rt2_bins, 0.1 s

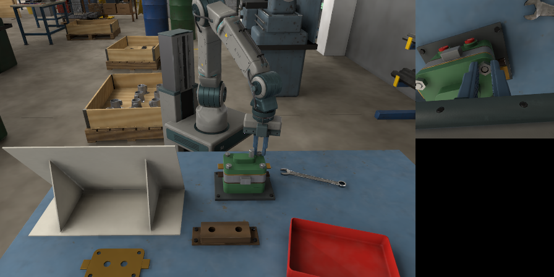R 437 -200 121, -1 0 -100, 87 50 -1, 16. Base. Camera 837 -902 635, -57 64 -51, 75 66 -1

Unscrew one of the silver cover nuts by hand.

0 128 128 128 128 128 128 255 128 128 128
